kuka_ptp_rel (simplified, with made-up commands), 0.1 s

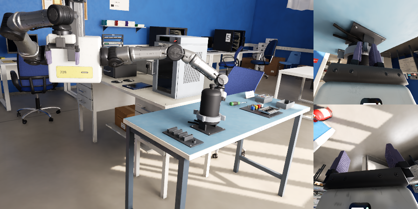R joints 117 1 -100 55 -63 98 -126, 590 31 418, 0 0 -100, 0 100 0, 94. L joints -44 107 -39 45 13 67 58, 244 842 106, 26 -21 -94, 64 77 0, 21. Torso joints 371. Base. Camera 1657 226 575, -94 17 -30, 16 99 5

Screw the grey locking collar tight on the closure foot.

R: PTP_REL {A1 -0.01, A2 0.07, A3 -0.01, A4 0.14, A5 0.00, A6 -0.03, A7 0.06}
L: PTP_REL {A1 4.07, A2 1.76, A3 -5.25, A4 4.17, A5 2.35, A6 -2.37, A7 0.89}
L: GRIP(32.3)
